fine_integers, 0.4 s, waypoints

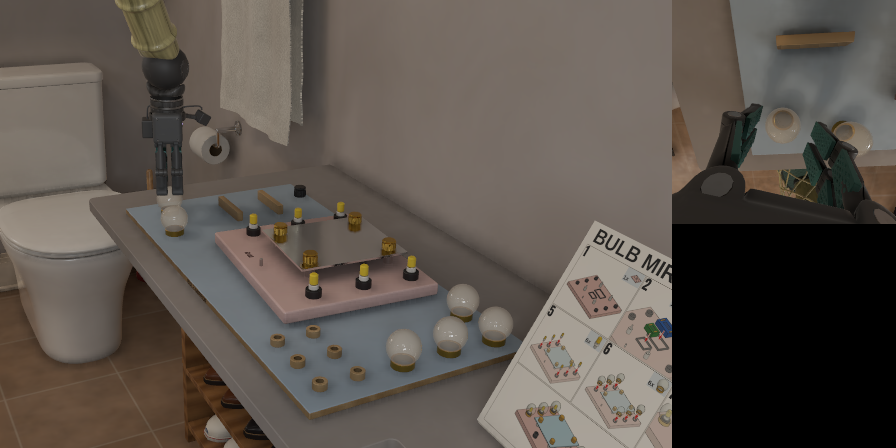R 668 52 82, 0 0 -100, -50 -87 0, 65. Camera -125 -1363 652, 61 70 -38, 76 -65 4
66827,5168,8183,30334,-8128,-23,6516

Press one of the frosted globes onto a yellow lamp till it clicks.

66761,5296,5205,30347,-8130,-4,6515
